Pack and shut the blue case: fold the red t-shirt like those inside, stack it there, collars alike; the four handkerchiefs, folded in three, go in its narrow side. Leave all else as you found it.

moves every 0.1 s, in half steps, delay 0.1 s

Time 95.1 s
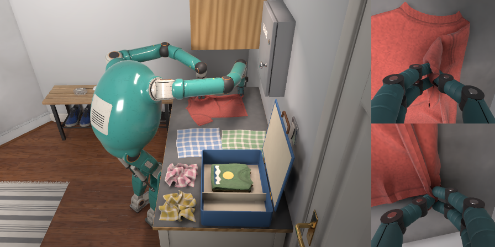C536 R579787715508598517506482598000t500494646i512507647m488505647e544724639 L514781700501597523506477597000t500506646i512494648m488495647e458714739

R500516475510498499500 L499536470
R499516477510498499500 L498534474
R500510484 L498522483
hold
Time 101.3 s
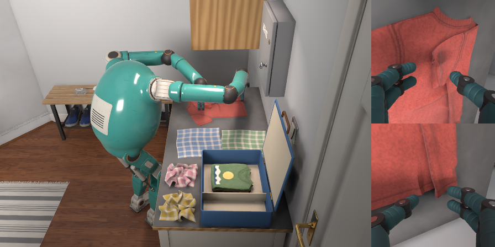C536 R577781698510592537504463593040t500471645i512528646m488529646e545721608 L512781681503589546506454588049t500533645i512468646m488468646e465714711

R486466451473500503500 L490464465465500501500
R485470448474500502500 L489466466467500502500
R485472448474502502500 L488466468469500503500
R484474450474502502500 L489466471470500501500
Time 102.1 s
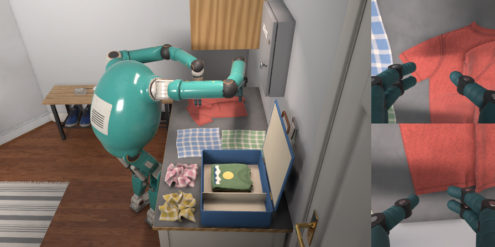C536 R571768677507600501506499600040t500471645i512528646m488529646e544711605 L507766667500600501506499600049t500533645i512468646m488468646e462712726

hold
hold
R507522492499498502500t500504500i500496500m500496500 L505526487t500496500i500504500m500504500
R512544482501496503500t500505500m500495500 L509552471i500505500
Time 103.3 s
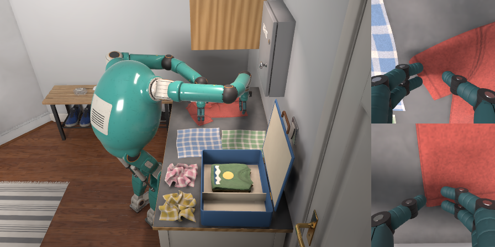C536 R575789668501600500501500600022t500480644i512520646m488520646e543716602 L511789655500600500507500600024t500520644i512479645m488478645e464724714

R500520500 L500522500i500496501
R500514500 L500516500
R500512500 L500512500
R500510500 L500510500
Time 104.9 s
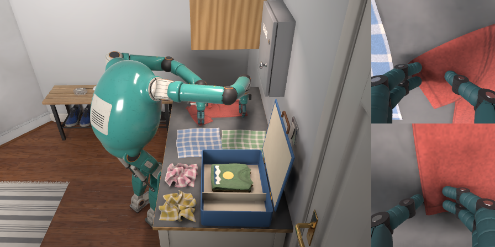C536 R575793669502600501501499600027t500477645i512522646m488522647e543719603 L511794655500600500507500600033t500525646i512475647m488475646e464726713

hold
L500506500t500501499
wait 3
Rm500502500 Li500497500
Ri500502502
hold
hold
Ri500503501 Lt500500501m500497501
Rt500505500i500494500m500496500 L499504502t500496501i500503501m500504501
R500504500m500495500 L500504504i500504500m500504500
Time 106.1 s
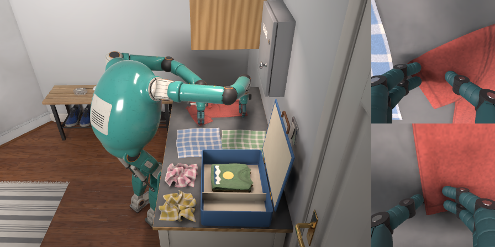C536 R575793669502600501501499600028t500477645i512521647m488523647e543719603 L511794655500600499507501600034t500526645i512475646m488475646e464727713

Rt500505500 L501504507t500495500i500505500m500505500
R500504500t500505500i500493499m500495500 L501504507t500494500i500506500m500506500
Rt500505500i500493499m500495500 L501504507t500494500i500505500
R500506500t500505500m500495500 L501504507t500494500i500505500m500506500
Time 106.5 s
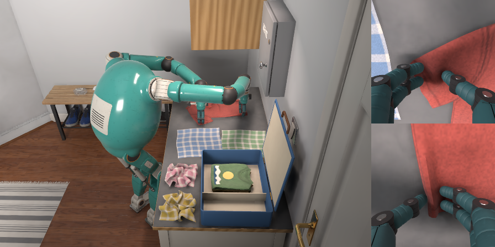C536 R575793669502600501501499600016t500484645i512517647m488517647e544719603 L511794656500600499507501600025t500521646i512479647m488479647e463726714

R500504500t500505500i500494500m500495500 L500504509t500493500i500505500m500506500
R500504500t500505500i500495500m500495500 L500504509t500493500i500505500m500506500
Rt500505500i500495500m500495500 L501504507t500493500i500505500m500506500
Rt500505500i500494500m500495500 L501504507t500493499i500506500m500506500
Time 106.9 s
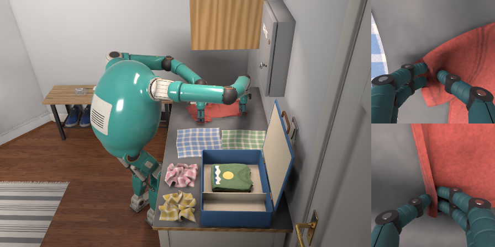C536 R575793670502600501501499600005t500490645i512512647m488512647e544719603 L511793658500600500507500600013t500514646i512485647m488484647e463726715

R501504498t500505500i500494500m500494500 L501504507t500493499i500506500m500506500
Rt500505500i500494500m500494500 Lt500493499i500506499m500506499
R501506498t500506499i500499499m500494499 L500504504t500494499i500506499m500507499
Rt500506499m500493499 Lt500494500i500506500
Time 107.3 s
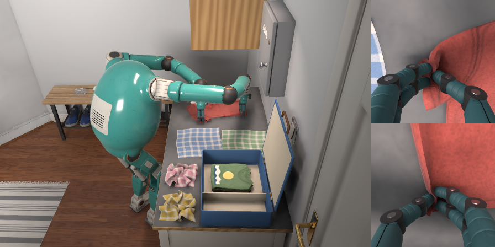C536 R575793670502600501501499600000t500493646i512509648m488508648e544719604 L511793658500600499507501600000t500507646i512491647m488490647e463726716

Rt500508496i500493497m500493497 L501504503m500506500
R499506497t500519489i500482493m500483492 Lt500499499i500506499m500506499
Rt500530479i500473486m500474485 Li500503499m500507499
Rt500533476i500472484m500471483 Lt500492497i500506498m500506498
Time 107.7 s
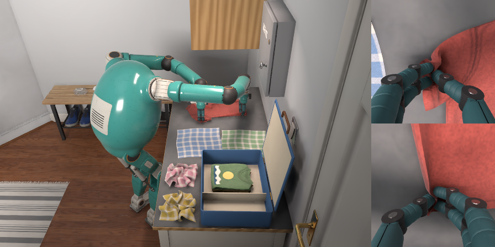C536 R575793670502600501501499600000t500495646i512508647m488507647e544719604 L511793659500600499507501600000t500507647i512492648m488492648e463726716

Lt500484493i500511495m500511495
Lt500477488i500517492m500516492
Lt500476486i500519490m500518490
hold
R501502498497500501500 L500500504i500518491
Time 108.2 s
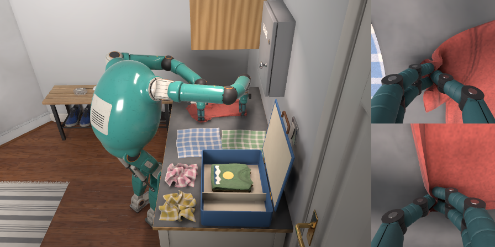C536 R575793670502600501501499600000t500495646i512507646m488506647e544719604 L511793659500600499507501600000t500505646i512493647m488493647e463726717

R500498500496500500500 L501492507497500501500
R501494503495500502500 L501484510
R500490504495500502500i500474485m500473484 L500480512496500500500
R500488504496500500500 L499480511496500500500
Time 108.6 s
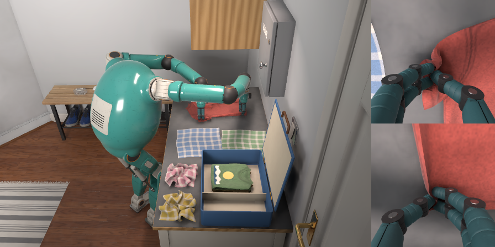C536 R576792670501600498501502600000t500495646i512506646m488506647e544719605 L511791660500600498507502600000t500505646i512493647m488493647e463726718

R500488504496500500500 L500482509495500502500
R500490504496500500500 L501482510495500502500
R502490505496500500500 L501482510496500500500
R500492504496500500500 L501486507497500501500
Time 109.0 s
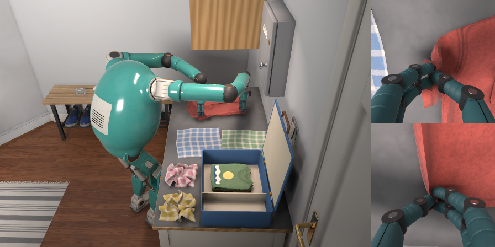C536 R575790671501600495501505600000t500495645i512506646m488506647e544719607 L511787662500600494507506600000t500505646i512493647m488493647e463724722

hold
hold
hold
hold
hold
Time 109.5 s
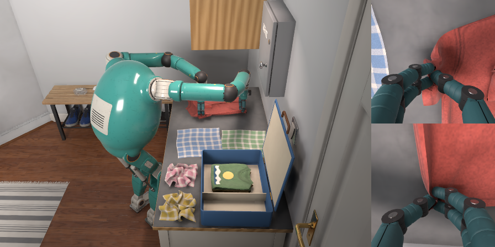C536 R575789672502600493501507600000t500495645i512506646m488506647e545719609 L511786663499600493507507600000t500505646i512493647m488493647e462723724

R502498505496500500500 L501486514494500499500
R502492513489500499500 L501472530488500500500
R502490517488500498500 L502468538488500500500
R499490518488500498500 L500470537488500500500
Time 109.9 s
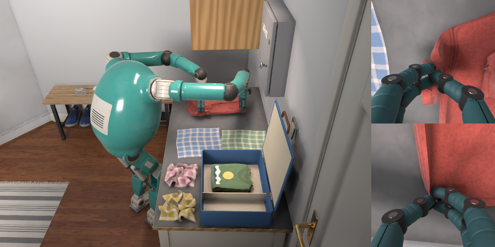C536 R576788673502599488501512599000t500495645i512506646m488506647e545719611 L512782667499599488506512599000t500505646i512493647m488493647e461723728

R500492516488500500500 L501476539487500502500
R500494521488500500500 L503484548487500502500
R502496522488500500500 L504486550486500501500
R502496522488500500500 L501490551486500501500
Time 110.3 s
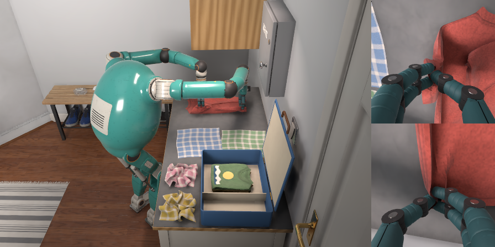C536 R576786677502598480501520598000t500495645i512506646m488506647e546720620 L512777676499598479506521598000t500505646i512493647m488493647e458723738

R502498522488500500500 L501498548486500501500
R501502523487500499500 L503510548484500500500
R501506523487500499500 L503516548483500502500
R499506522488500500500 L503518548483500502500
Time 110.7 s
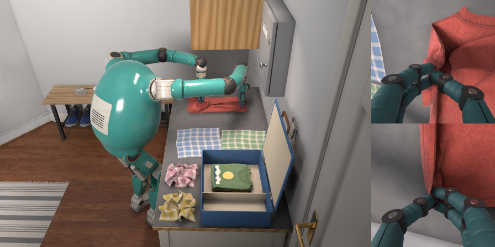C536 R576786682502596471501529596000t500496645i512506646m488506647e545721630 L513777686499595468506532595000t500505646i512493647m488493647e453726747

R499506518488500500500 L503520540486500501500
R500508516488500500500 L502524533486500501500
R500510516488500500500 L501526530486500501500
R500510516488500500500 L503528531486500501500
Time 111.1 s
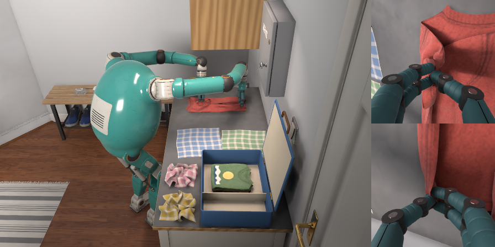C536 R576787685501593463501537593000t500496645i512506646m488506647e544723639 L513782694497590457506543590000t500505646i512493647m488493647e448732753

R500510516488500500500 L503530531483500502500
R499512513488500500500 L501530528481500501500
R500508509491500500500 L499522518487500499500
hold
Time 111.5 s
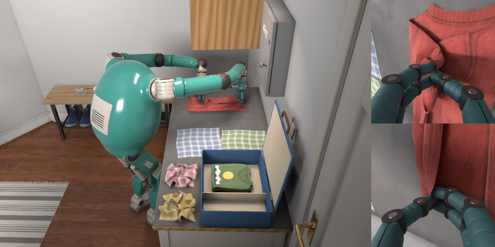C536 R576790688500589455501545589000t500496645i512506646m488506647e541725649 L514788701497584447505554584000t500505646i512493647m488493647e445738755

hold
L501500498
hold
hold
hold
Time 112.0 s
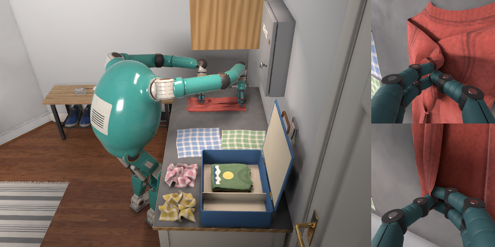C536 R576790688501589454501546589000t500496645i512506646m488506647e540725651 L514788701497584446505554584000t500505646i512493647m488493647e444739755

R500500504496500500500 L499498502493500501500
R500500512493500501500 L500498504483500502500
R500500516490500501500 L501502507480500503500
R501498514491500500500 L502500505481500501500
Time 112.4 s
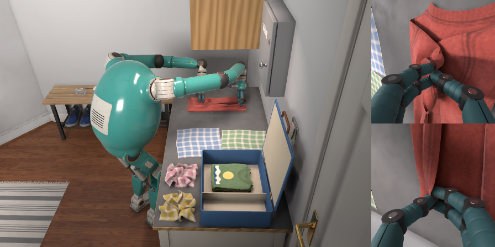C536 R576790690500587451501549587000t500496645i512506646m488506647e538726654 L514788701496580440505561579000t500505646i512493647m488493647e443741756

hold
R500500500498500499500
hold
hold
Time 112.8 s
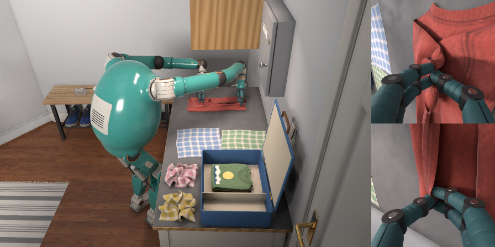C536 R576789691501586449501551586000t500496645i512506646m488506647e536726660 L514788702496576435505565575000t500505646i512493647m488493647e443743755

hold
Rt500531478i500475486m500474485 Lt500478487m500517491
Rt500519487i500485492m500484491 Lt500488492i500509495m500508495
R502498501t500495497i500506499m500506498 Lt500509499i500491499m500491499
Rt500477500i500521500m500521500 Lt500524500i500479500m500479500
Rt500474501i500525501m500525501 Lt500526500i500477500m500477500
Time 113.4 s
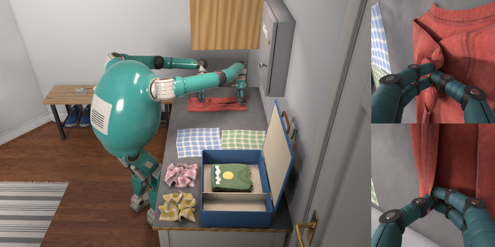C536 R576789691501586449501551586000t500493644i512508645m488508645e536726660 L514788702496576435505565576000t500508645i512490646m488490646e443743755

Rt500478502m500521501 Lt500519500m500483500
Rt500491500i500509500m500509500 Lt500507500i500493500m500493500
Rt500498500i500502500m500502500
Rm500499500
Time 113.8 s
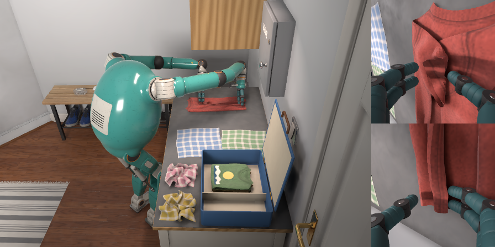C536 R576789691501586448501552586043t500469645i512530646m488530647e536726660 L514788702496576435505565576043t500530645i512471647m488470647e443743755

L499500502
L499498502
R499498502
L501498503
R499496502 L502498505
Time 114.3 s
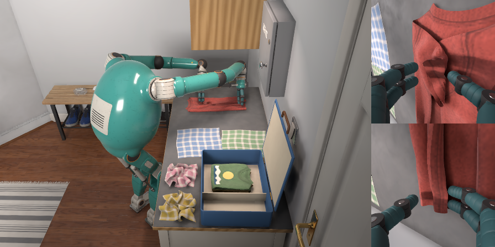C536 R576789691501586448501552586043t500470645i512529646m488529647e536726660 L514788702496576435505565575042t500530646i512471647m488470647e443743756

R501496503 L501498507
R500496504 L501498507
R500496504 L501498507
R501496503 L501496507
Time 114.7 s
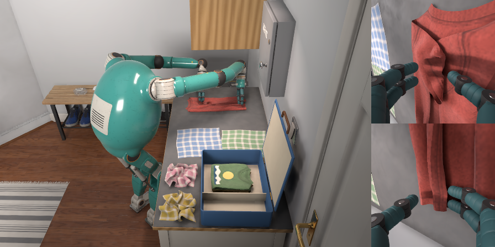C536 R576788692501586449501551586043t500470645i512529646m488529647e535726661 L514787703496576435505565575042t500530646i512471647m488470647e443742756

R501496503 L500496509
R501494507504500500500 L499496513504500500500
R500490512507500499500 L502494517509500500500
R500486512509500500500 L502490517512500500500
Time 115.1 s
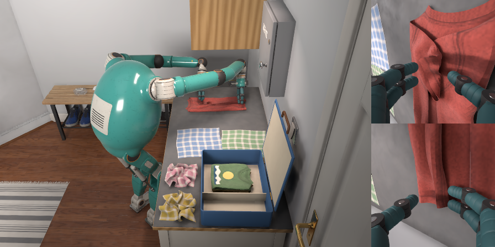C536 R576787693501587450501550587043t500470645i512529646m488529647e535725661 L514786706496577436505564577042t500530646i512471647m488470647e443741756

R499486511512500500500 L501488519514500499500
R496478507518500496500 L497478517522500498500
R492468502525500496500e535470428 L494468515531500497500
R491462500530498496500e534466418 L495462513538500498500
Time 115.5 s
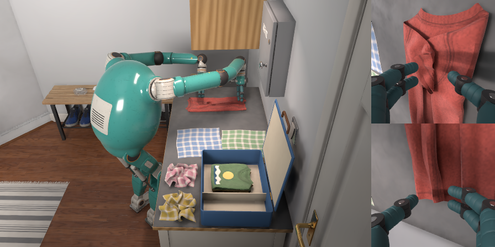C536 R576783696502592460502540592043t500470645i512529646m488529647e538722656 L514783710497585447505553585042t500530646i512471647m488471647e443737758

R488460498531498494500 L491460511538500498500
R479454488531498494500 L482454504538500498500
R470444476532500495500 L474446493538500498500e507446499
R462440470532498495500 L469442485538500498500
